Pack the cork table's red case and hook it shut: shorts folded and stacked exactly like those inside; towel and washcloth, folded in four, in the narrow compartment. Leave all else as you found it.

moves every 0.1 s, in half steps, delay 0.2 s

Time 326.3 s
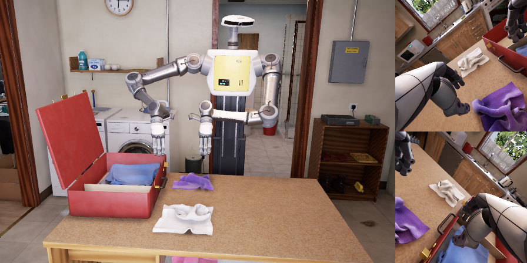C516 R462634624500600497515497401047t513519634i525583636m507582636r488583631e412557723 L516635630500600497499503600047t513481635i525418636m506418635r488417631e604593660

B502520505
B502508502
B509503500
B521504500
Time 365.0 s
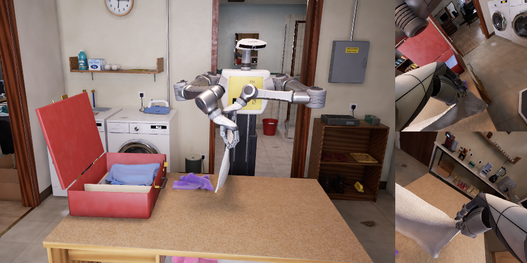C516 R538613588500600500598500480000t519551631i528563636m506560635r489555631e483562673 L546613675500600500600500497000t519448631i525440635m505442634r489448630e658566657

Rt504532480 Lt504468480
Rt504532480 Lt504468480
Rt504532480 Lt504468480
Rt504532480 Lt504468480
Rt504532480 Lt504468480
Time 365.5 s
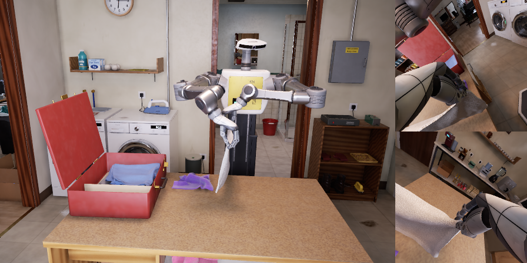C516 R538613588500600500598500480000t519551631i528563636m506560635r489555631e483562673 L546613675500600500600500497000t519448631i525440635m505442634r489448630e658566657

Rt504532480 Lt504468480
Rt504532480 Lt504468480
Rt504532480 Lt504468480
Rt504532480 Lt504468480
Rt504532480 Lt504468480
Rt504532480 Lt504468480
Rt504532480 Lt504468480
Rt504532480 Lt504468480
Rt504532480 Lt504468480
Rt504532480 Lt504468480
Rt504532480 Lt504468480
Rt504532480 Lt504468480
Rt504532480 Lt504468480
Rt504532480 Lt504468480
Rt504532480 Lt504468480
Rt504532480 Lt504468480
R503502503t504532480 L501502502t504468480
R506510502t504532480 L505510504t504468480
R506518502t504532480 L507518504t504468480
R508520502t504532480 L509520505t504468480
R508518502t504532480 L507520504t504468480
R510516503498498501500t504532480 L509518505t504468480
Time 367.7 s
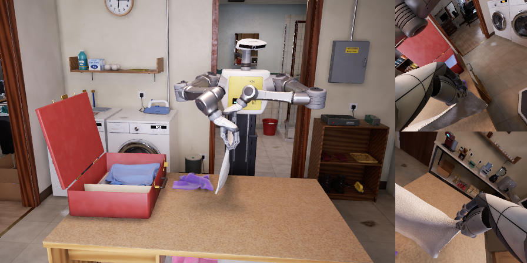C516 R538615588500600500598500480000t519551631i528563636m506560635r489555631e484564672 L547615675500600500600500497000t519448631i525440635m505442634r489448630e659569657

R510514501t504532480 L511516505t504468480
R514512502t504532480 L513512504t504468480
R516508500t504532480 L516510502t504468480
R518506501t504532480 L518508501t504468480
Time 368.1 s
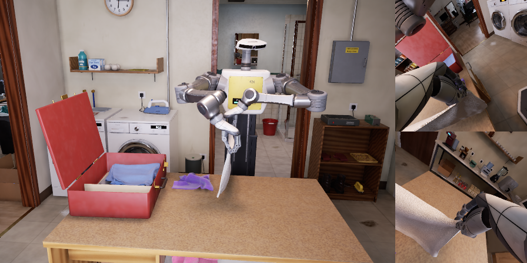C516 R540619588500600499598500481000t519551631i528563636m506560635r489555631e485566672 L549619675500600500600500497000t519448631i525440635m505442634r489448630e661572658

R520506501t504532480 L518508501t504468480
R520506503t504532480e521498491 L518506501t504468480r500501499
R518506503t504532480 L518506501t504468480
R518502501t504532480 L518506501t504468480
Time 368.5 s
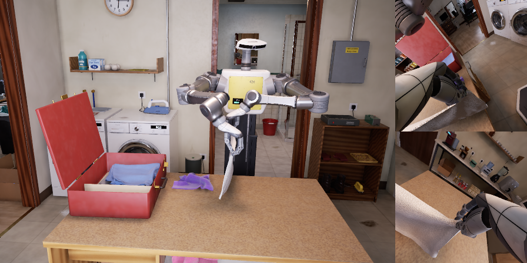C516 R544621587500600500598500481000t519551631i528563636m506560635r489555631e488566671 L552621675500600500600500497000t519448631i525440635m505442634r489448630e665573659

R518504501t504532480 L518506501t504468480r500502499
R518506501t504532480 L518506501t504468480
R518506503t504532480 L520506501t504468480
R520506503t504532480 L520506501t504468480
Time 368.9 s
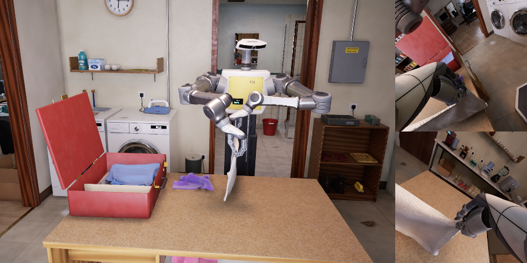C516 R548623587500600499598500481000t519551631i528563636m506560635r489555631e490566670 L556623674500600500600500497000t519448631i525440635m505442634r489450629e669574660

R522504502t504532480 L520506501t504468480
R522504502t504532480 L521506500t504468480
R522504502t504532480 L521506500t504468480
R520506501t504532480 L522506502t504468480
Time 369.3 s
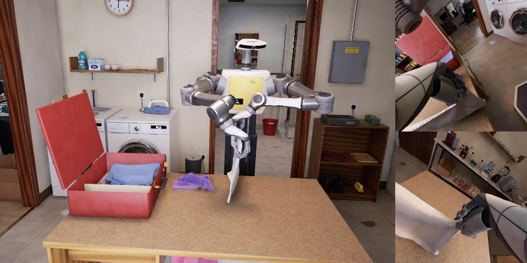C516 R552624587500600500598500481000t519551631i528563636m506560635r489555631e493567669 L560624674500600500600500497000t519448631i525440635m505442634r489450629e673574662

R520506501t504532480 L522506502t504468480
R520504501t504532480 L520506501t504468480
R516502500t504532480 L516504500t504468480
R510500503t504532480 Lt504468480
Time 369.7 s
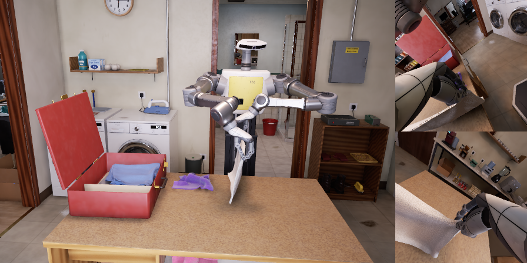C516 R556626586500600500598500481000t519551631i528563636m506560635r489555631e496568668 L564626674500600500600500497000t519448631i525440635m505442634r489450629e678575664

Rt504532480 L501500502t504468480
Rt504532480 Lt504468480
Rt504532480 Lt504468480
R499498504t504532480 Lt504468480
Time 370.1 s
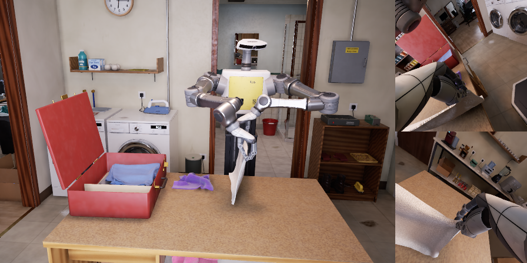C516 R558626586500600499598500481000t519551631i528563636m506560635r489555631e497569668 L566626674500600500600500497000t519448631i525440635m505442634r489450629e679575665

Rt504532480 Lt504468480
R499498504t504532480 Lt504468480
R497498503t504532480 L497500503t504468480
Rt504532480 Lt504468480
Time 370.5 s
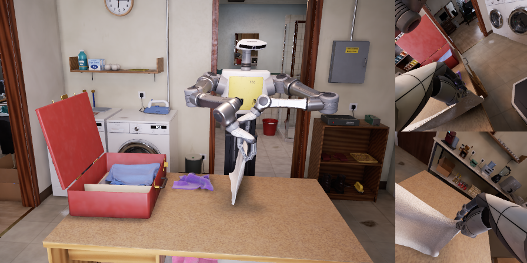C516 R558626586500600499598500481000t519551631i528563636m506560635r489555631e497569668 L566626674500600500600500497000t519448631i525440635m505442634r489450629e679575665

Rt504532480 Lt504468480
Rt504532480 L499498502t504468480
Rt504532480 Lt504468480
Rt504532480 Lt504468480
R501504504t504532480 L499506502t504468480
R499520504t504532480e513520497 L499522502t504468480e500516500
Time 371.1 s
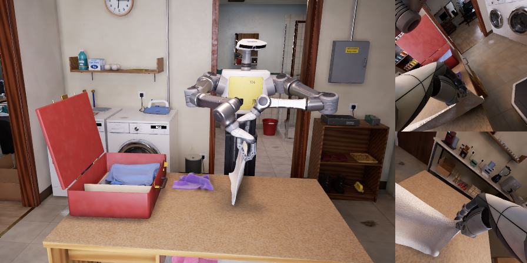C516 R557626586500600499598500481000t519551631i528563636m506560635r489555631e497569668 L566626674500600500600500497000t519448631i525440635m505442634r489450629e678575665

R499538504t504532480e515536498 L499540504t504468480e500534500
R499542504t504532480e513542497 L501542504t504468480e500540500
R499536502t504532480e513540497 L499538502t504468480e500538500
R499532504t504532480e511536497 L499534502500500500500t504468480e500534500
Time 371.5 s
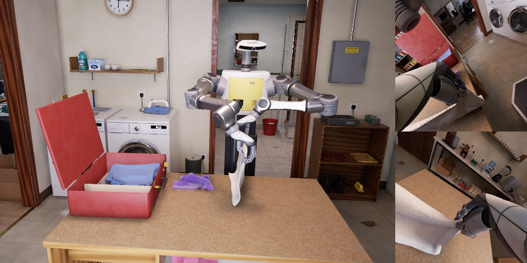C516 R557632586500600499598500481000t519551631i528563636m506560635r489555631e498574668 L566632674500600500600500497000t519448631i525440635m505442634r489450629e678581665

R501528504t504532480e511534497 L499530504t504468480e500532500
R499522504t504532480e511530497 L501524504t504468480e501526498
Rt504532480e511522497 Lt504468480e501514496
R499500504t504532480 Lt504468480
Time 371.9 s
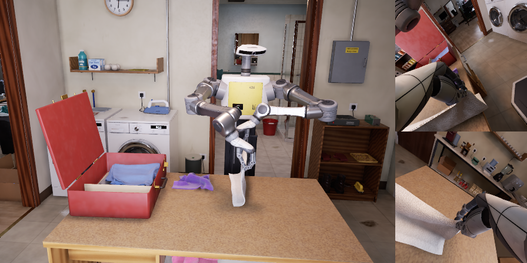C516 R557639586500600499598500481000t519551631i528563636m506560635r489555631e498580668 L566639674500600500600500497000t519448631i525440635m505442634r489450629e678586665

Rt504532480 Lt504468480
Rt504532480 Lt504468480
Rt504532480 Lt504468480
Rt504532480 Lt504468480
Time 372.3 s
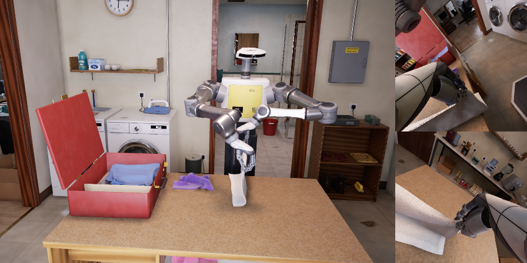C516 R557640586500600499598500481000t519551631i528563636m506560635r489555631e497582668 L566640674500600500600500497000t519448631i525440635m505442634r489450629e679588665

Rt504532480 Lt504468480
R501500502t504532480 L499500502t504468480
R508504502t504532480 L506506502t504468480
R514510502t504532480 L514512502t504468480
R518514503t504532480 L520516501t504468480
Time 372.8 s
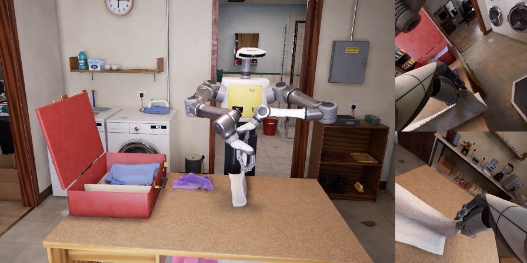C516 R558640586500600499598500481000t519551631i528563636m506560635r489555631e498582668 L566640674500600500600500497000t519448631i525440635m505442634r489450629e679588665

R520516503t504532480 L523516500t504468480
R520514501t504532480 L520516501t504468480
R520514501500502500500t504532480 L518514501t504468480
R518514501t504532480 L518514501t504468480
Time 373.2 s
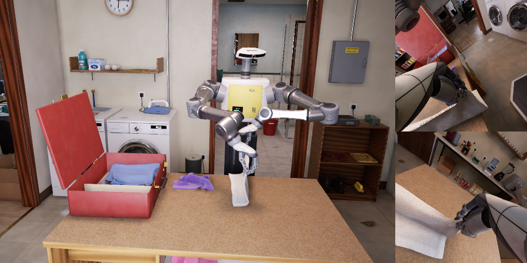C516 R562644586500600500598500481000t519551631i528563636m506560635r489555631e502584667 L570644673500600500600500497000t519448631i525440635m505442634r489450629e683590667

R518514503t504532480 L518516501t504468480
R518514503t504532480 L518516501t504468480
R518514503t504532480 L516514500t504468480
R512508503501500498500t504532480 L510508501t504468480
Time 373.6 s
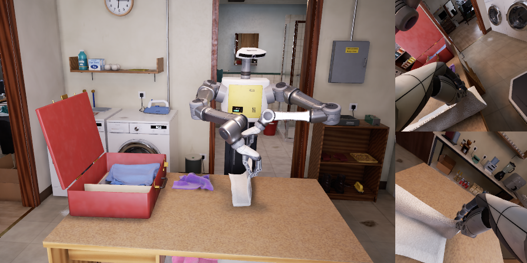C516 R565647585500600500598500480000t519551631i528563636m506560635r489555631e506586667 L574647673500600500600500497000t519448631i525440635m505442634r489450629e687591670

Rt504532480 Lt504468480
Rt504532480 Lt504468480
Rt504532480 Lt504468480
Rt504532480 Lt504468480
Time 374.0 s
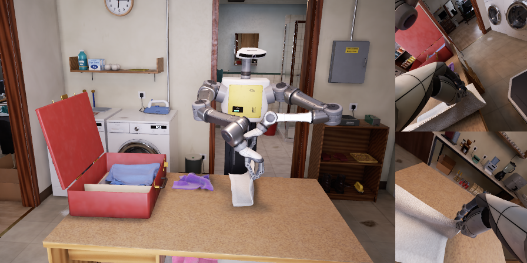C516 R568649585500600500598500480000t519551631i528563636m506560635r489555631e508587667 L576649672500600500600500497000t519448631i525440635m505442634r489450629e689591671

Rt504532480 Lt504468480
Rt504532480 Lt504468480
Rt504532480 Lt504468480
Rt504532480 Lt504468480
Rt504532480 Lt504468480
Rt504532480 Lt504468480
R501502502t504532480 L499502502t504468480
R509508498496502499500t504532480 L500510500501500498500t504468480
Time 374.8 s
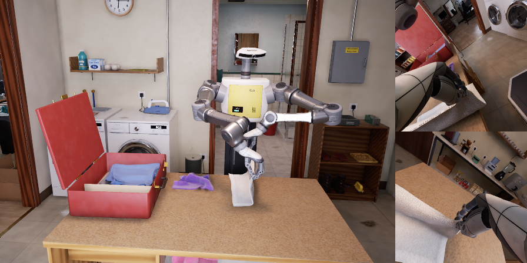C516 R568649585500600500598500480000t519551631i528563636m506560635r489555631e507587667 L576649672500600500600500497000t519448631i525440635m505442634r489450629e688591671

R515512498494502498500t504532480 L501516498501500496500t504468480
R516514496494502498500t504532480 L501518496499500496500t504468480
R511516497494502498500t504532480 L499516496499500496500t504468480
R509516496492504498500t504532480 L497516497t504468480
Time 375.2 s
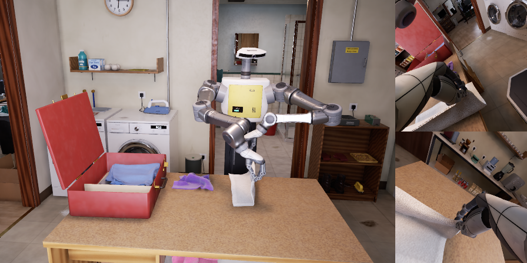C516 R570651584501600498598498479000t519551631i528563636m506560635r489555631e510589667 L576652672502600500600498498000t519448631i525440635m505442634r489450629e688593671

R504516499492504498500t504532480 L492516498499500496500t504468480
R496514499493506496500t504532480 L490516499498500491500t504468480
R489514501493506496500t504532480e484510504 L485516500499500489500t504468480
R485516502493506496500t504532480 L482516499499502489500t504468480
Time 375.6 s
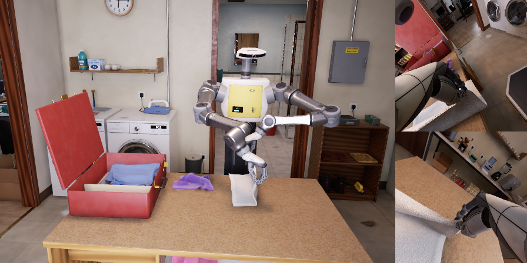C516 R572655582503600493597496476000t519551631i528563636m506560635r489555631e508592668 L575655671505600500600495498000t519448631i525440635m505442634r489450629e685594669

R485516502493508494500t504532480 L479516500501502490500t504468480
R485516502493508494500t504532480 L481516501499500489500t504468480
R482514503493506494500t504532480 L481516503498500491500t504468480
R482514505495502495500t504532480 L481516503498500491500t504468480
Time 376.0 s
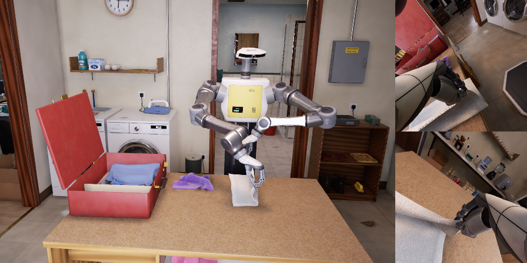C516 R569659582506599488595491471000t519551631i528563636m506560635r489555631e502594669 L572659670513599500599487497000t519448631i525440635m505442634r489450629e678595666

R482512505497500495500t504532480 L481514503500500492500t504468480
R482514505497500495500t504532480 L481514503500500492500t504468480
R482514505t504532480 L482516503500500494500t504468480
R482514505499500496500t504532480 L482516505498500493500t504468480
